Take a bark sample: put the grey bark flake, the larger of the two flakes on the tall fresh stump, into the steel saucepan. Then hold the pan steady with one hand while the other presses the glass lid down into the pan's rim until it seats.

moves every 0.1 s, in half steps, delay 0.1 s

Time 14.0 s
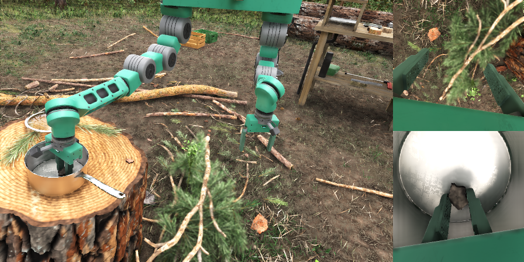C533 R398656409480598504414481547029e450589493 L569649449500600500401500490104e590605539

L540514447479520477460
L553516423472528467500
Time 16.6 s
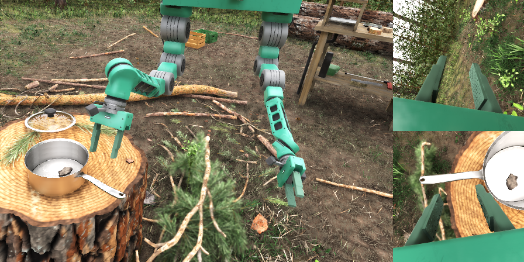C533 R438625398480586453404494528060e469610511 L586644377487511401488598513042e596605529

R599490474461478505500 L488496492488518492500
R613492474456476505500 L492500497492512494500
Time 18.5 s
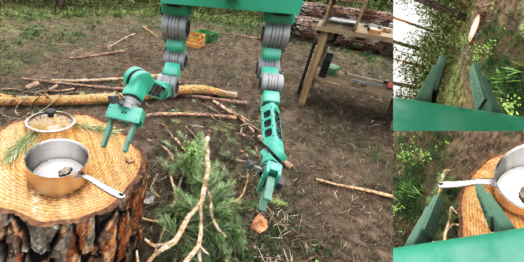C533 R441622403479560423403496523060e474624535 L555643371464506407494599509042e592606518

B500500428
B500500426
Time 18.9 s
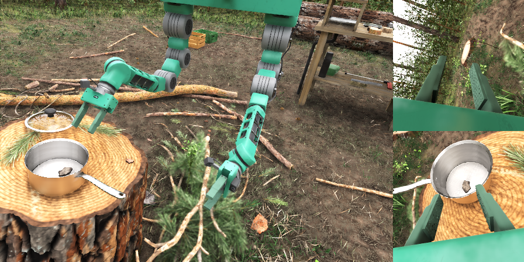C533 R411622425465560428409497542060e469624550 L517643371447506416496599509042e581606508

B500500429
B500500435
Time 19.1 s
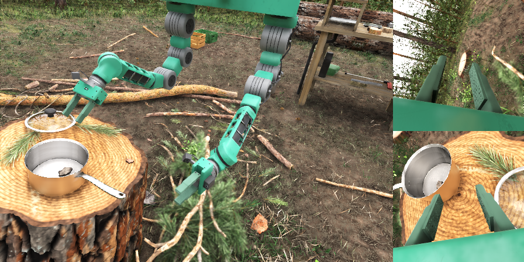C533 R392622445455560434416497554060e467624558 L489643377435506424497599510042e574606504

B500500442
B500500449
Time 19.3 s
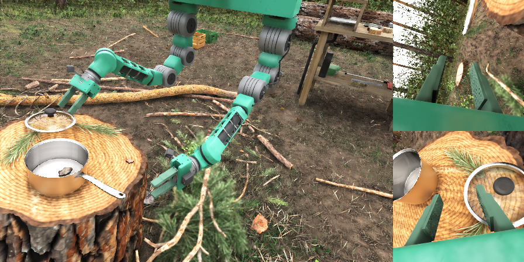C533 R384622456450560437420497560060e467624565 L475643381429506429498599510042e568606500

B500500459
B500500471
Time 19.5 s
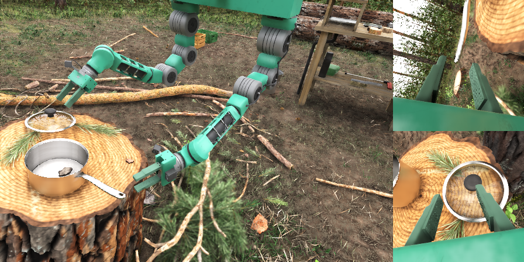C533 R376622469445560442425497567060e467624571 L461643387424506435499599510042e562606498

B500500483
hold
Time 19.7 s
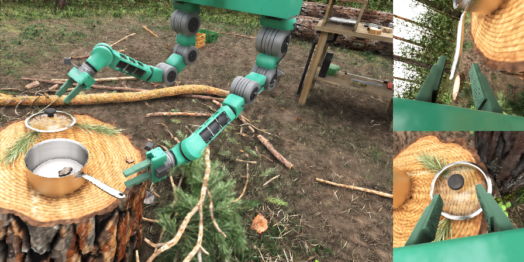C533 R371622479442560445429496571060e468624575 L451643391421506440500599510042e559606497

hold
hold
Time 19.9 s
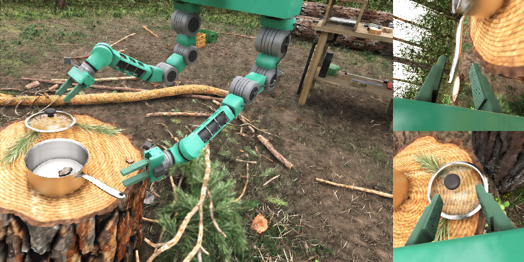C533 R370622479442560445430496571060e468624575 L450643392420506440500599510042e558606497

hold
hold
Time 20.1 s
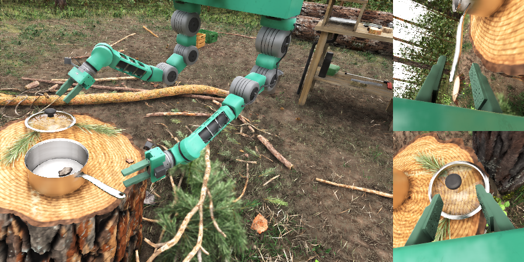C533 R371622479442560445430496571060e468624575 L451643391420506440500599510042e558606497

R491510485 L488500485
R483522467499498502500e494496491 L477502466500498500500e475510472
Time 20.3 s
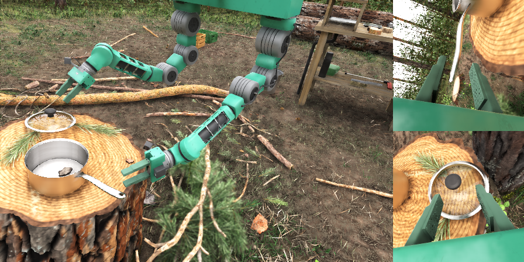C533 R370622479442560445430496571060e468624575 L450643391420506440500599510042e558606497

R474532452 L465500451
R470534451499498502500 L459500449500498500500
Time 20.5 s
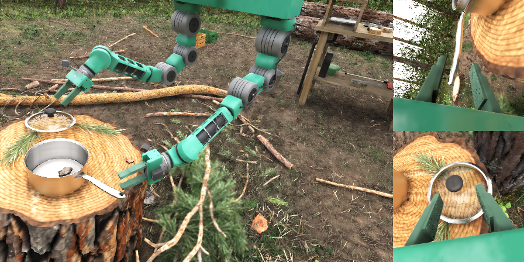C533 R368625475442559445429496571060e467623574 L448644387421506439500599510042e556607494

R470528459499498502500 L459500456
R472530470 L463502466
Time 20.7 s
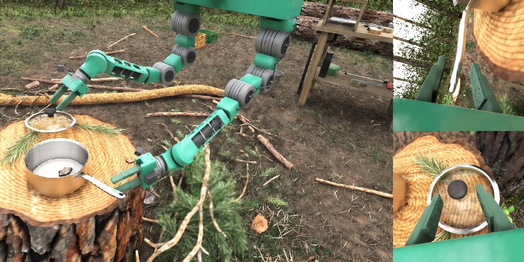C533 R365628470442559444429496570060e464622571 L443643382421506439499599510042e552607490

R477526477 L469504475
R480524482 L473506480
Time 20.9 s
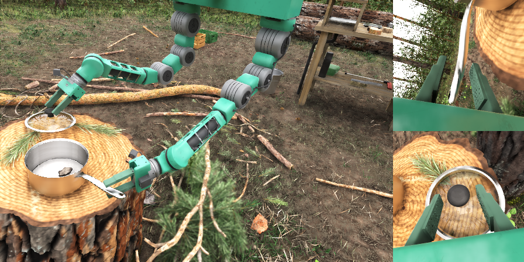C533 R362631467442559444429496570060e463621569 L440643379421506439499599510042e548606485

R489514488 L483504486
hold
